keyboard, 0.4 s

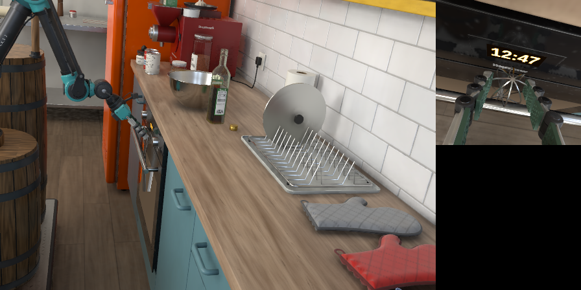R -233 685 1855, 67 72 19, 27 0 -96, 47. Camera 1469, 5 35 93, 99 -13 0

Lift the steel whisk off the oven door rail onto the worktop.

> a11 r65 s3 l1 x9
